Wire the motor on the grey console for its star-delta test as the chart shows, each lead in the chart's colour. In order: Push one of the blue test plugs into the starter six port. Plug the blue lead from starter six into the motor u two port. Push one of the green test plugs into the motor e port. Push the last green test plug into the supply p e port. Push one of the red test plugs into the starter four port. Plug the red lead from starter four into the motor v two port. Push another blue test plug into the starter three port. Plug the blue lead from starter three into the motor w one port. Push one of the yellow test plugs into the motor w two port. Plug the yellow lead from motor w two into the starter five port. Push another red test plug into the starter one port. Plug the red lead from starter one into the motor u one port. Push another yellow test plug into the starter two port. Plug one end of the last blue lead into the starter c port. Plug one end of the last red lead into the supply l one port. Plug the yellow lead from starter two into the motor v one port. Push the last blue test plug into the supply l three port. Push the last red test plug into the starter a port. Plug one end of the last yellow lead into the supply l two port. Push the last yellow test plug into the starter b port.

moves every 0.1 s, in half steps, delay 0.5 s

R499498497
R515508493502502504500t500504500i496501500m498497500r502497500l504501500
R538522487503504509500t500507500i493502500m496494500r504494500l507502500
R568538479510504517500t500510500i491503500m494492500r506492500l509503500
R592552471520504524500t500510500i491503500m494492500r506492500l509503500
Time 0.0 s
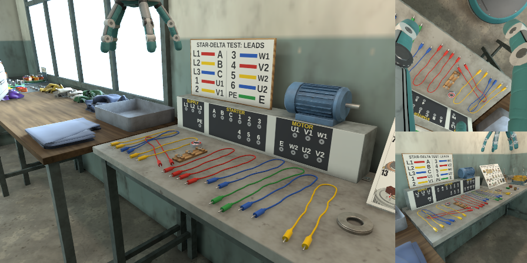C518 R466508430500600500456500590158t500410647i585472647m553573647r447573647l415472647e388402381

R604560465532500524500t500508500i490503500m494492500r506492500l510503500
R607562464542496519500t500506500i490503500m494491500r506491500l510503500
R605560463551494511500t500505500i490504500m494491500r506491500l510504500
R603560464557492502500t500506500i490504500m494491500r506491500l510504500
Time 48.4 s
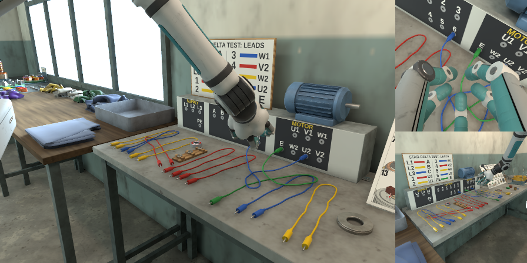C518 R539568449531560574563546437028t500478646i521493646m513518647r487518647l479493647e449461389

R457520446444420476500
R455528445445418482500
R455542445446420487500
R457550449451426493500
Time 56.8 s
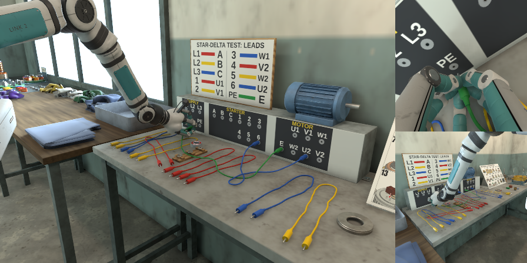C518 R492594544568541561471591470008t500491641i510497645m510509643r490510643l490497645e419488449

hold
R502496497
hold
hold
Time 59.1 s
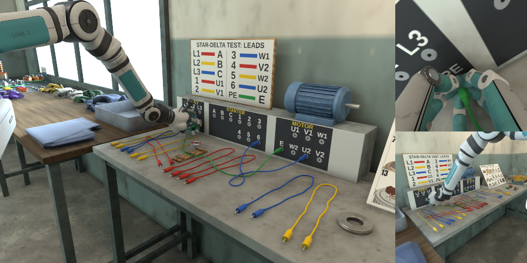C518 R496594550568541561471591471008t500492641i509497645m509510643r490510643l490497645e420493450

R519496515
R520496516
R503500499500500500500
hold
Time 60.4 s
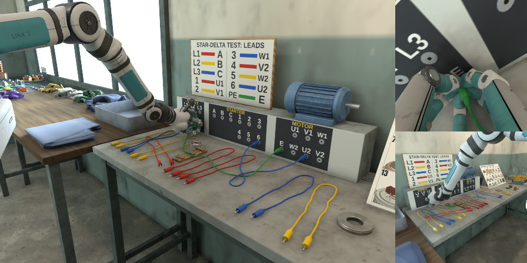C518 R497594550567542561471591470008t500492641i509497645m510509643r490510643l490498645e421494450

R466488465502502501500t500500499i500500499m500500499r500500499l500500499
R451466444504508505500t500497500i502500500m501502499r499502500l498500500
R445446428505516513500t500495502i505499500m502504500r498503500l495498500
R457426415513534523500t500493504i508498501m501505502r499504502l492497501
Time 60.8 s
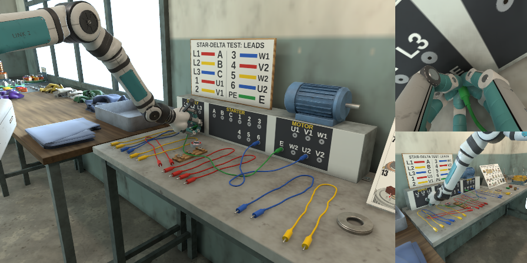C518 R497593550567542561471591470011t500490641i511496646m511510645r489511645l488497646e420493450

R476416404522554532500t500492504i507498501m501504502r499504502l493497501
R492420402532570539500t500493503i506498501m500503502r500503502
R499430402537578542500m500502501r500502501
R505446401540582544500t500497501
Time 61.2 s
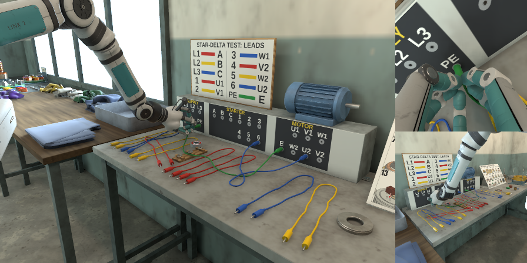C518 R489589541569543559467590473014t500489641i513496646m512512644r488512644l487497645e418484449

R507460401541586543500m500501500
R509476402541588543500r499501500
R508486406541588543500
R510494407541588543500
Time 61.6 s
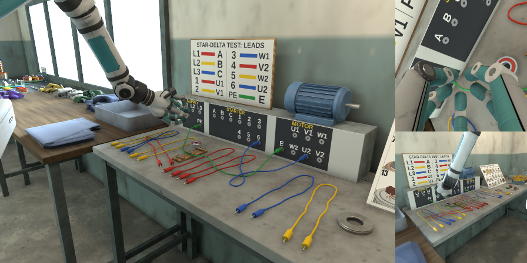C518 R485573520577552537441580511026t500480645i520494646m513516646r487517646l480494646e410462441

R512498409541588543500
R512504409541588540500
R512510409539588539500
R513522407535590541500
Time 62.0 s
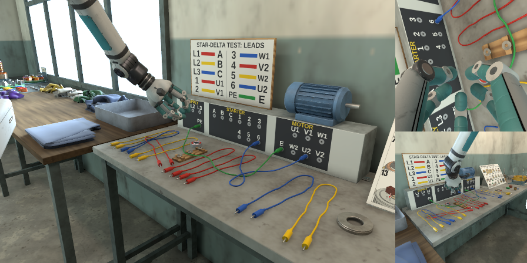C518 R486566499571570508446548569028t500478646i521493647m513517646r487518646l479494646e408451431

R513532407534590543500
R511548406529586539500
R509556409524580536500
R505552426517562528500
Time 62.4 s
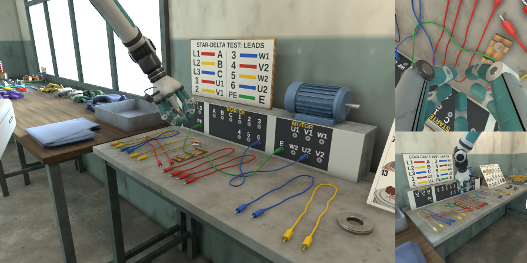C518 R488568478546588493495511599029t500478646i521493647m513518646r487518646l479494646e412445422

R504540445511542520500
R501520470506520509500
R499506487501506503500
hold
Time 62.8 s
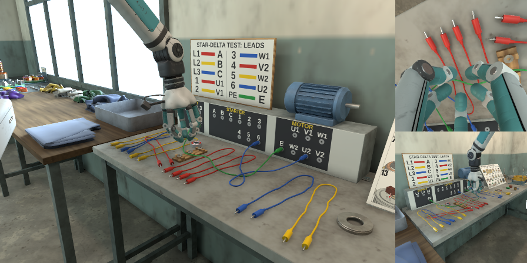C518 R489577458513599495558496582029t500478646i521493647m513518646r486518646l479494646e422446413

hold
hold
hold
hold
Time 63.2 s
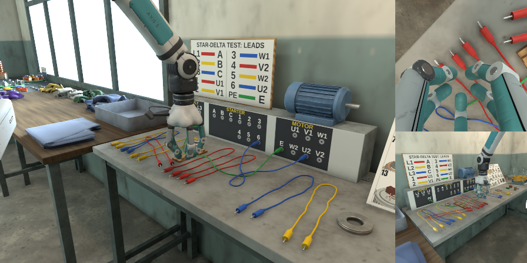C518 R490584449500600501578499563029t500478646i521493647m513518646r486518646l479494646e430449408

R498498499
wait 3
R493526493500498500500
R490554490500496500500
R491562492
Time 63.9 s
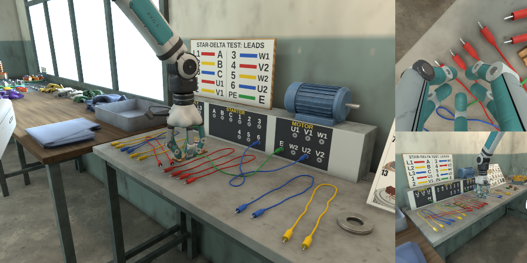C518 R490584449500600500578500563029t500478646i521493647m513518646r486518646l479494646e430449409

R495554494
R496542495
R498532496
R499516497
hold
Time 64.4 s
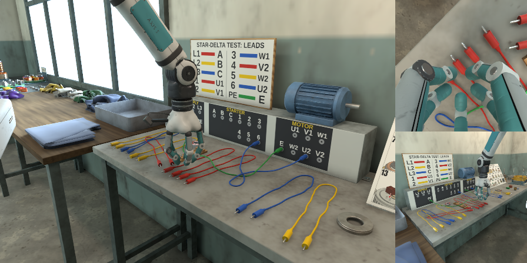C518 R489590448500600500577500564029t500478646i521493647m513518646r486518646l479494646e432452410

Rt500500501l499499501
Ri502500501
Ri500500501m499499500r501499500l500500501
R498494499t500503500i497501500m498497500r503497500l504501500
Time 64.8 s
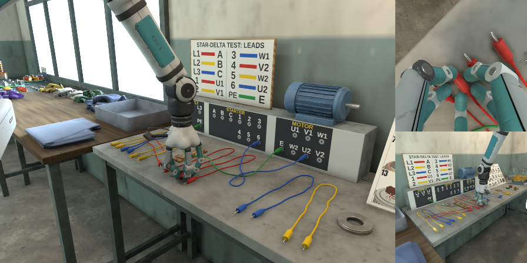C518 R488600447500600500577500564029t500478646i520493646m513518646r486518646l479494646e436457412

R498488499t500505500i496501500l505502500
R499484497i495502500m497496500r502498500l505502500
R498484496t500499500i496502500m500501500r500501500l505502500
R498490496i496502501l505502500
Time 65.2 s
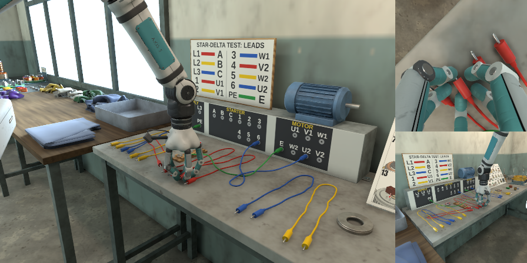C518 R488601447500600500577500564028t500478646i520493646m513518646r486518646l479493646e436457413

R499494497i495501500l506502499
Ri495501500l506502500
Rl501500500
Rt500503499i496501497m497497498r503496498l504501497
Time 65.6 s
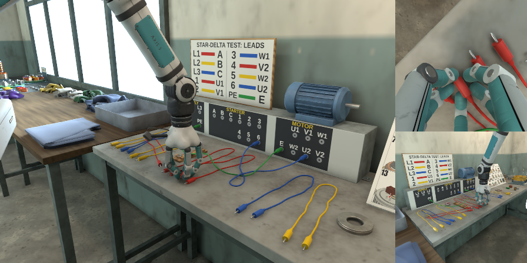C518 R488599447500600500577500564024t500481647i517494646m512516647r488517647l483494647e436456412

Ri496501497
hold
hold
R507498505t500504498i492502495m495494496r505494496l508502495
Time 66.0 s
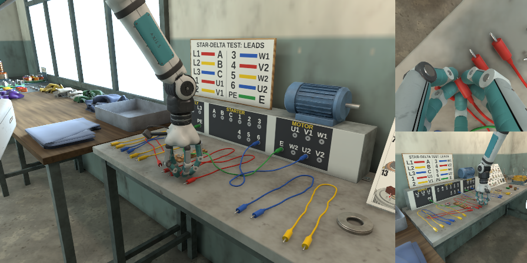C518 R488598447500600500577500564027t500479647i513496648m513517647r487518647l488496648e435455412

R512496511t500508496i485505491m491488493r509489493l515504492
R512496511t500512493i480506487m488485489r512486489l519506487
R510496507m489487491r511488491l519505487
R506496502t500509495m489490492l520504487
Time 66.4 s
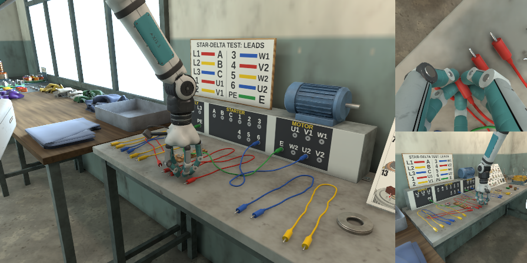C518 R488598447500600500577500564023t500482646i513496647m512516646r488516646l488496647e435455412

Rm489490492r510490492l518505489
hold
hold
Rt500510493i474508480m484483484r516483484l526508479
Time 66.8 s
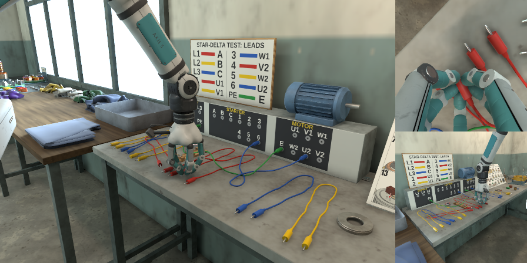C518 R490598449500600500577500564016t500485645i512497646m511512645r489512645l489498646e436457413

R498496499t500514490i469510474m481478479r519479479l531509473
R502478501t500514490i469510473m480478478r519479479l532510472
R504460501
R504452501
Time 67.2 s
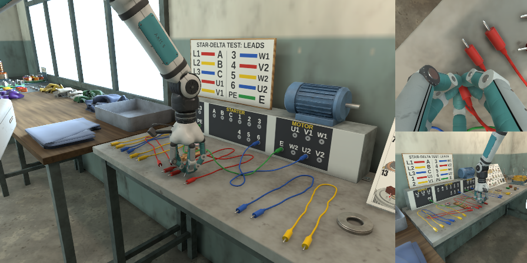C518 R491597450500600500577500564012t500489642i510497646m511510644r489511644l490497646e436457413

R503456502
R502474501
R501490498l531509473
hold
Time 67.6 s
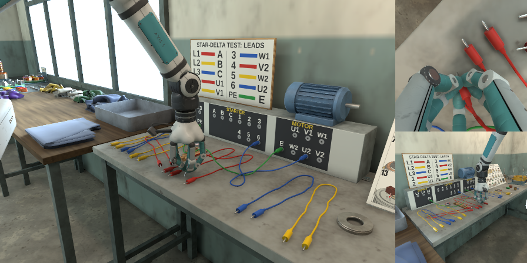C518 R491596450500600500577500564009t500492641i510497645m511509644r489509643l490497645e435456412

Rr519480480
R498494499503500499500m480480479
R504476505507508500500
R513454513513522502500
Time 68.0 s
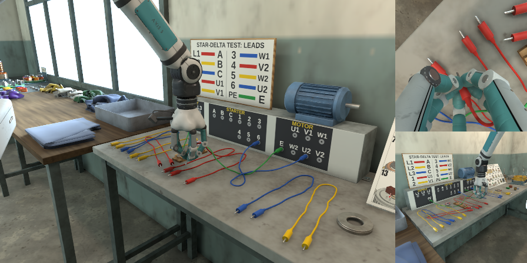C518 R492587451500600500577500564008t500492641i510497645m511509644r489509643l490497645e432452411

R519440522527544504500
R523438530539564510500
R527448535545574516500
R529462539545578519500
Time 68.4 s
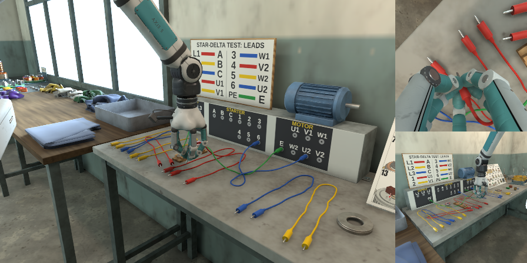C518 R492587451500600502577499564008t500492641i510497645m511509644r489509643l490497645e432452410

R531476543545578523500r520481480
R529486542544578528500i469509473
R528498544542578531500
R528504544540576534500
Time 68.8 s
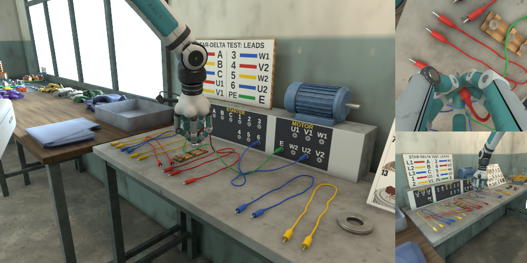C518 R497574458500597524595493530008t500492640i510497645m511509644r489509643l490497645e430447405

R528512544538576536500
R527516542539578539500l532509472
R526520544539578539500
R526520547536576539500
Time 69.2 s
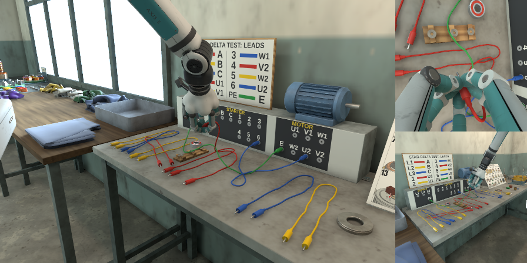C518 R504569469505585553595512471008t500492640i510497645m511509644r490509643l490497645e432447402

R528524548537574542500
R529528549537574542500
R533536554538576540500
R535542558538574540500
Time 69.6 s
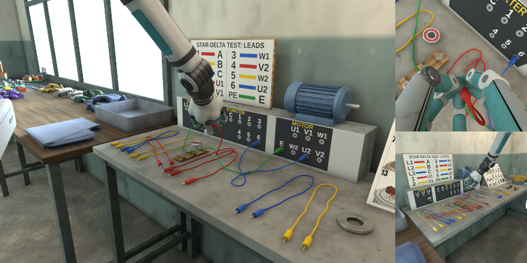C518 R510572479519571568557549434008t500492640i510497645m511509644r490509643l490497645e436452404

R540554559537566538500
R541560557533556533500
R533556547519534518500
R523542533507512505500
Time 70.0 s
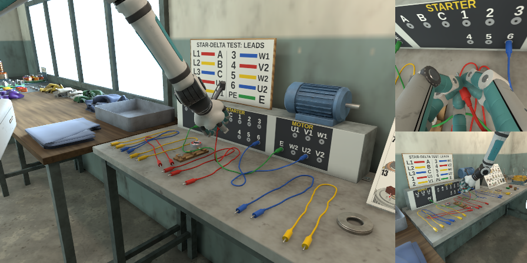C518 R518577490538560570498576435008t500492640i510497645m511509644r490509643l490497645e439459411

R511524515
hold
hold
hold
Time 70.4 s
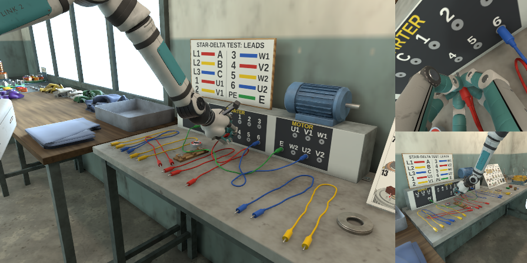C518 R528589503553556564453582467008t500492640i510497645m511509644r490509643l490497645e442473422

hold
R502498501
R507498505
R508498506t500512491m479481479r520482481
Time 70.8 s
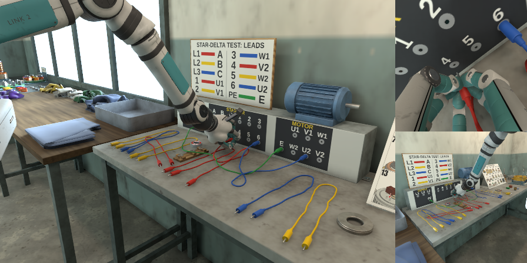C518 R530593506555555563452582469008t500492640i510497645m511509644r490509643l490497645e444481426

R507498505
R507496505
R507496505
R507498505
R508498506
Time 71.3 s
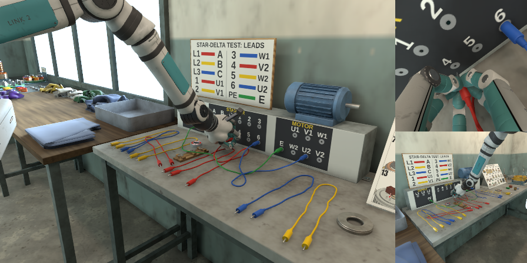C518 R531593507555555563452582469008t500492640i510497645m511509644r490509643l490497645e444482426

R507498507
R507496507
R509496508
R510496510
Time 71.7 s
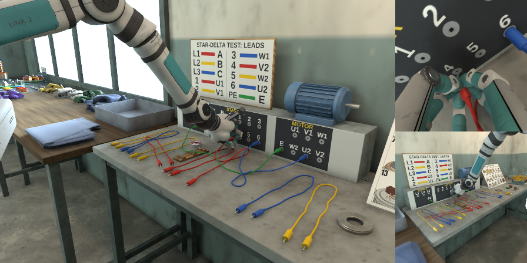C518 R533593509555555563452582469008t500492640i510497645m511509644r490509643l490497645e444483426

R509496508t500511492r521482481
R512496511
R514498515i469508474
R516496516i469509474m481478478r519479479l531508474
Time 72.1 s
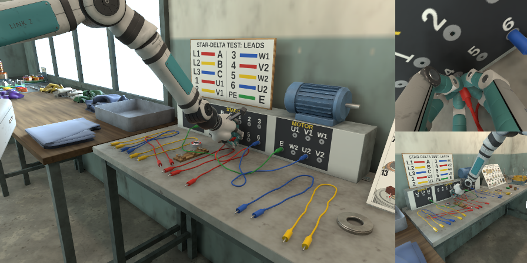C518 R534593510555556563452582469008t500493640i510497645m511509644r490510643l490498645e444485427

R514496515
R518498517
R521498519
R500500500500500500500
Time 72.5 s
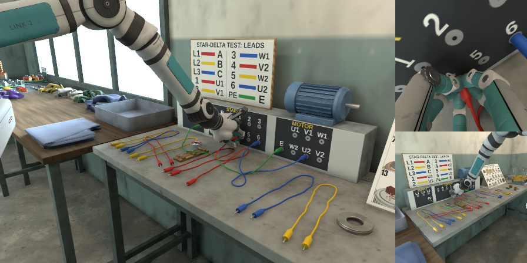C518 R535593511554556563452582469008t500493639i510498645m511510644r490510643l490498645e445486427

R500500500
Rm480479478l531509474
Rl531508474
hold
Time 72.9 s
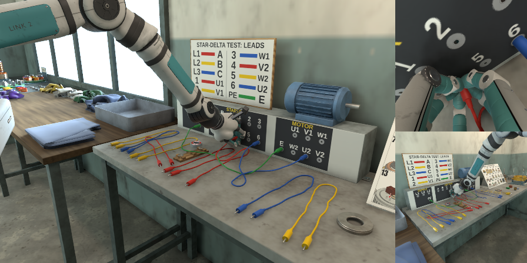C518 R536593511554556563452582469008t500494639i510499644m511510644r490510643l490499644e445487427

hold
R500498500503500499500t500508494i472508477m482481481r517481481l528507477
R497498498t500502498i479506485m486487488r513487488l521505485
R495498497t500499501i484504490m490492493r510492493l516504490
